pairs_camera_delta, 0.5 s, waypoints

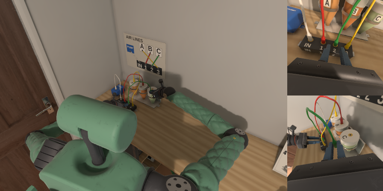R 61 -27 1499, -54 -5 84, 77 -43 47, 12. L -152 67 1622, 58 -5 81, 77 35 -53, 31. Base. Camera 1094, -6 -79 -61

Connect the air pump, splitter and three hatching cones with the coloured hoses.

R: position x=+23 y=-62 z=+28 rotation rx=+1.4 ry=+13.7 rz=+11.0 grip=-12 | L: position x=-103 y=-22 z=-43 rotation rx=-15.9 ry=-5.3 rz=+14.4 | base forward=+0 left=+0 turn_left=+0.0
